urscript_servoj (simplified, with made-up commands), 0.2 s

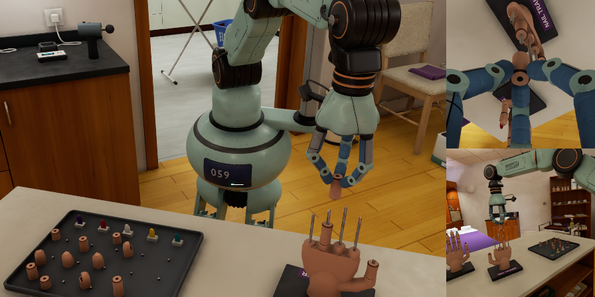R joints -30 36 50 -4 88 -82, 531 296 292, 0 0 -100, -37 93 0, 14, tips 0 -15 147, 13 7 146, -13 7 146. Torso joints 285. Base. Camera 1192 267 684, -85 -21 -48, -25 97 1
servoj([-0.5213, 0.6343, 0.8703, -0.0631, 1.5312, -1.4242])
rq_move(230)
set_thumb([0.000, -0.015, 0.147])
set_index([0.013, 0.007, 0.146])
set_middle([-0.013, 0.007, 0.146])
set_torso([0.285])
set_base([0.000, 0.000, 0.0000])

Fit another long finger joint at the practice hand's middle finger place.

servoj([-0.5478, 0.6739, 0.7947, -0.0608, 1.5666, -1.3996])
rq_move(255)
set_thumb([0.000, -0.005, 0.141])
set_index([0.003, 0.000, 0.140])
set_middle([-0.002, 0.000, 0.141])
set_base([0.000, 0.000, -0.0001])
